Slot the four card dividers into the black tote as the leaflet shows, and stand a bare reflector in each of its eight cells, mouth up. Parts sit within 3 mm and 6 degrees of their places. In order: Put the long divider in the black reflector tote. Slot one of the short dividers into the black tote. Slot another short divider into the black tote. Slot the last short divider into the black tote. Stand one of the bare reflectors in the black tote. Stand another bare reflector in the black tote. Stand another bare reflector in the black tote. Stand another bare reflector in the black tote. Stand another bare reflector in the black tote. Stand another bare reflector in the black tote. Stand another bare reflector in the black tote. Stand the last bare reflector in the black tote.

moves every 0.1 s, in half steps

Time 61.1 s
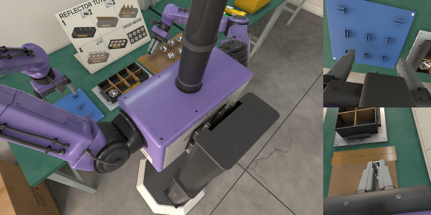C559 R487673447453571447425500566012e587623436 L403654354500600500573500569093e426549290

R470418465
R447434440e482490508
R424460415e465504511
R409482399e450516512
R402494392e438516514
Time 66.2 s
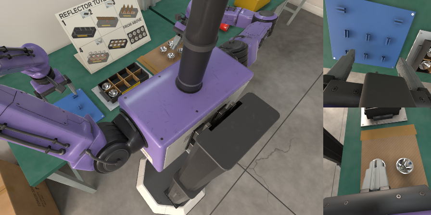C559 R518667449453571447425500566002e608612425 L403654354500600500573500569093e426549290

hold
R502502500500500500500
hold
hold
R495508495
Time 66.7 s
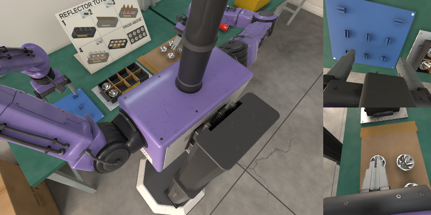C559 R519669449453571447425500566002e608612425 L403654354500600500573500569093e426549290

R490514490
R484524480
R482528478
R482528478
R486524481
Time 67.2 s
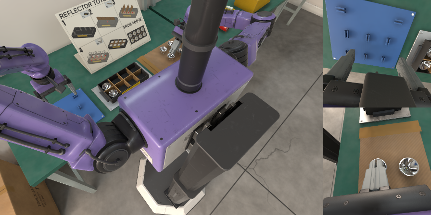C559 R516672446453571447425500566002e607613426 L403654354500600500573500569093e426549290

R491516486
R495508493
hold
hold
R500500500500500500511
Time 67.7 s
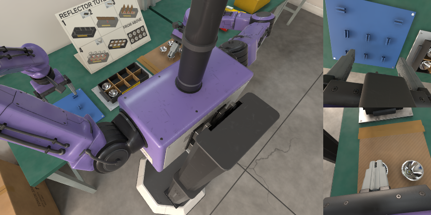C559 R515675444453571447425500566002e607614426 L403654354500600500573500569093e426549290

hold
hold
hold
R500496500
R500482500
R498464500
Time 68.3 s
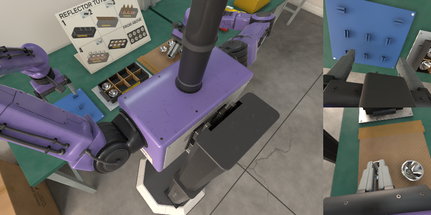C559 R515675444453571447425500566012e607613426 L403654354500600500573500569093e426549290

R493436494
R485418485
R461424463
R439444440e489506506
R416470421e476518517
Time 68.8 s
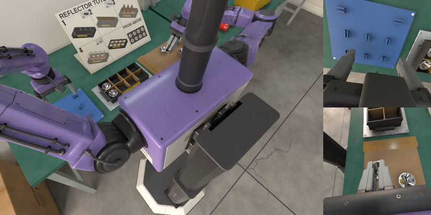C559 R510661440453571447425500567012e607611426 L403654354500600500573500569093e426549290

R407486409e465526523
R399494405
R400498403
R398498403
R398500401
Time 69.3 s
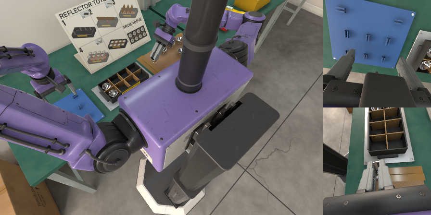C559 R490659421453571447425500566012e598617432 L403654354500600500573500569093e426549290

R398500401e417534534
R398500403e408534532
R398500403e400534528
R398498403e389526524
R400500403e386524517
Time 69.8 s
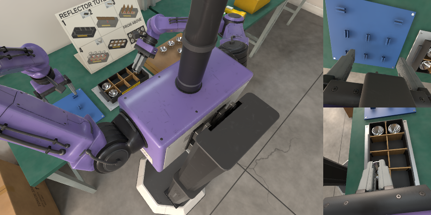C559 R471659403453571447425500566012e579623438 L403654354500600500573500569093e426549290

R403504408e387520511
R421520426502502500500e405522503
R442540447e431526496
R469558471e465532491
R486566487
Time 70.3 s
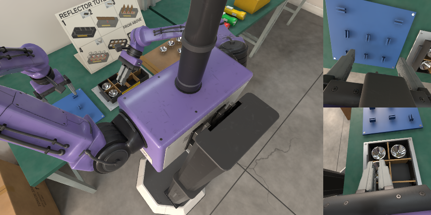C559 R454664386453571447425500566012e561628439 L402654353500600500573500569093e426549290

R496560497
R500550500
hold
R500516500
hold
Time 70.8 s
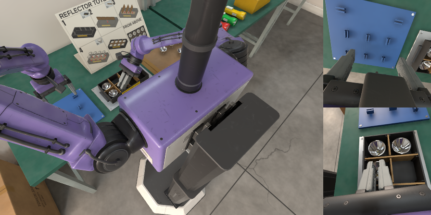C559 R454673385453571447425500567012e561632437 L403654354500600500573500569093e426549290

hold
hold
R502502500500500500495
hold
R500500500
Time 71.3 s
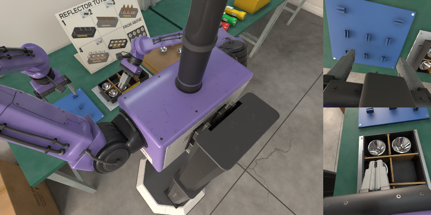C559 R454673386453571447425500567004e561632437 L403654354500600500573500569093e426549290

hold
R500490500
R500474500
R509458514e513482507
R527448538e535476507
R549456567e562476505
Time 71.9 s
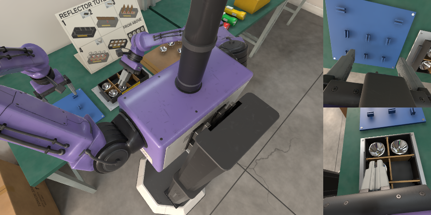C559 R455668388453571448426500567004e562629438 L402654353500600500573500569093e426549290

R567472592e584474501
R578488608e593476495
R584498618e592480489
R585502620e585480485
R585504620e575480483
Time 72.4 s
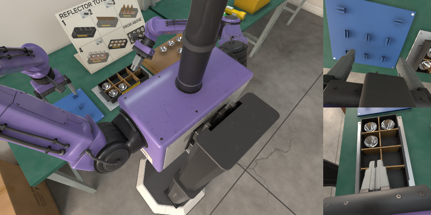C559 R470664409452571448426499567004e580625437 L403654354500600500573500569093e426549290

R585504620e565478483
R585504620e557478483
R585502620e548482484
R585502620
R585502620
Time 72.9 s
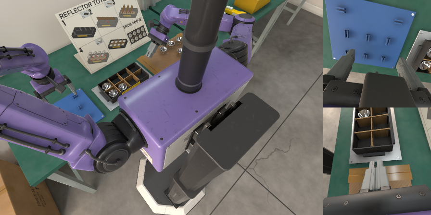C559 R487665433453571448426500567004e592620434 L403654354500600500573500569093e426549290

R585502620
R585504620
R582504617e502500498
R571510599
R551522570
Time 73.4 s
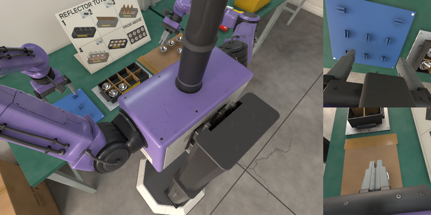C559 R504665457453571448426500567004e595619433 L403654354500600500573500569093e426549290

R529526539
R513520517
hold
R500504500500500500500
hold
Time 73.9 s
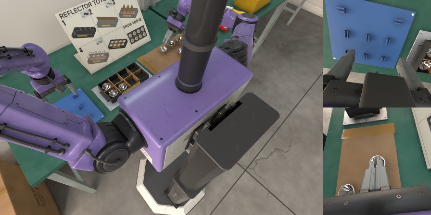C559 R507669462453571448425500567004e594620433 L403654354500600500573500569093e426549290

hold
R497506495
R492512490
R485522483
R482528478
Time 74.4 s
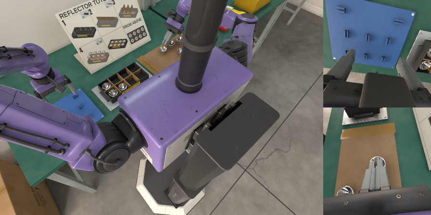C559 R506671461453571447426500567004e594620433 L403654354500600500573500569093e426549290

R483528476
R486524481
R490516488
hold
hold
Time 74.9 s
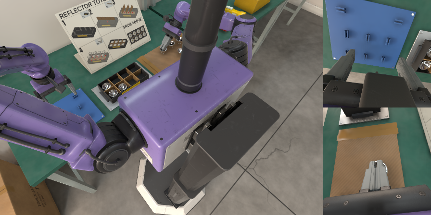C559 R504675457453571447425500567004e593621433 L403654354500600500573500569093e426549290

hold
R500500500500500500510
hold
hold
hold
R500496500
